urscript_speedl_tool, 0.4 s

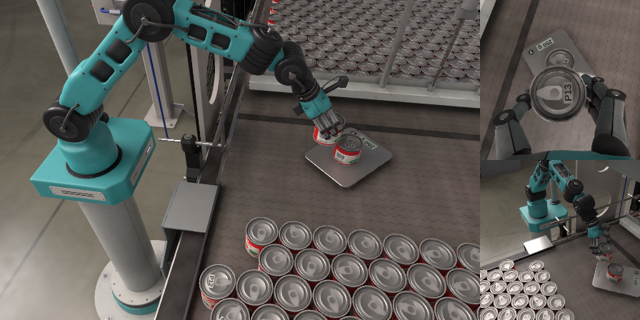R 232 569 697, 56 83 10, 15 1 -99, 68, tips 0 -45 121, 19 35 123, 0 39 123, -19 36 123. Camera 726, 0 71 70, 100 1 0

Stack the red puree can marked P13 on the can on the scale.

speedl(in_tool([0.029, 0.001, 0.022, 0.00, 0.00, 0.00]), a=5)
rq_move(125)
set_thumb([0.000, 0.000, 0.000])
set_index([0.000, 0.000, 0.000])
set_middle([0.000, 0.000, 0.000])
set_ring([0.000, 0.000, 0.000])
